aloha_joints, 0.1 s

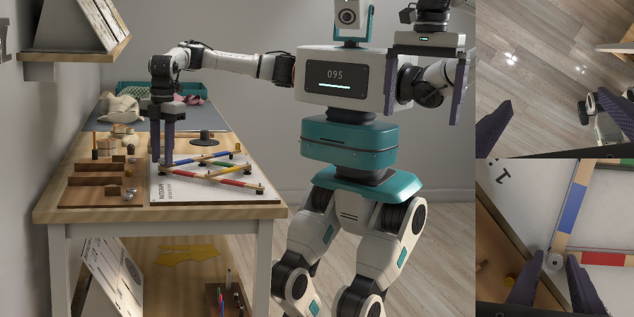R joints 102 55 -102 90 -83 87 -152, 499 -329 57, 0 0 -100, -12 99 0, 35. L joints -33 125 54 89 119 -105 27, 426 370 272, 0 0 -100, 0 -100 0, 128. Torso joints 216. Base. Camera 1542 821 452, -74 -62 -24, -65 76 3
[-0.573, 2.178, 0.950, 1.545, 2.083, -1.832, 0.478, 1.00, 1.780, 0.957, -1.786, 1.576, -1.449, 1.526, -2.654, 0.27, 0.216, 0.000, 0.000, 0.000]

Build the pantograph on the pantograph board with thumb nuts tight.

[-0.572, 2.179, 0.950, 1.545, 2.083, -1.832, 0.478, 1.00, 1.780, 0.957, -1.786, 1.575, -1.449, 1.526, -2.652, 0.00, 0.216, 0.000, 0.000, 0.000]
